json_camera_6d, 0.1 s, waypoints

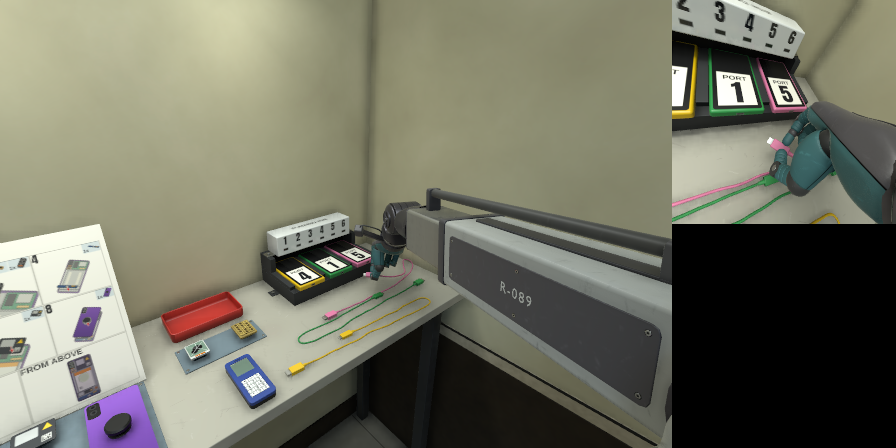R 97 138 898, -19 93 31, 5 -30 95, 0, tips 19 35 105, 19 57 104, 7 33 73, -8 29 66, -17 30 59. Base. Camera 1253, -1 -93 -36
{"arm": {"position": [0.097, 0.138, 0.898], "rotation": [-0.980, -0.197, -0.007, 0.054, -0.301, 0.952], "gripper": 0.000, "thumb": [0.019, 0.035, 0.105], "index": [0.019, 0.057, 0.104], "middle": [0.007, 0.033, 0.073], "ring": [-0.008, 0.029, 0.066], "little": [-0.017, 0.030, 0.059]}, "base": [0.000, 0.000, 0.000]}

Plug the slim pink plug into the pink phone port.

{"arm": {"position": [0.107, 0.135, 0.906], "rotation": [-0.941, -0.274, 0.198, 0.277, -0.289, 0.916], "gripper": 0.000, "thumb": [0.018, 0.038, 0.102], "index": [0.020, 0.052, 0.101], "middle": [0.007, 0.033, 0.072], "ring": [-0.008, 0.030, 0.065], "little": [-0.016, 0.031, 0.059]}, "base": [0.000, 0.000, 0.000]}
